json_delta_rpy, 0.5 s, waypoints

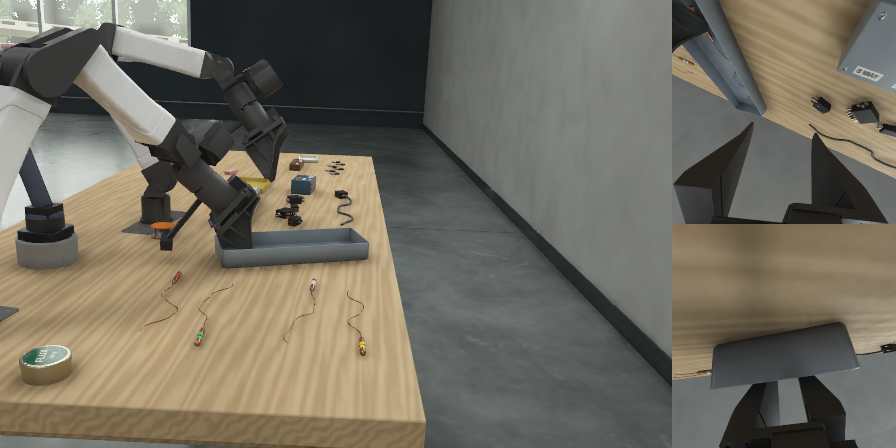R 329 114 17, 65 32 -68, -45 89 -1, 24. L 310 320 121, 63 -14 -76, -13 95 -29, 75. Camera 684 -945 377, -17 95 -26, 98 18 4

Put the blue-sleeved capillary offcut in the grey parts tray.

{"right": {"position": {"x": -9.9, "y": -16.9, "z": 76.0}, "rotation": {"roll": 0.5, "pitch": -0.2, "yaw": -0.3}}}
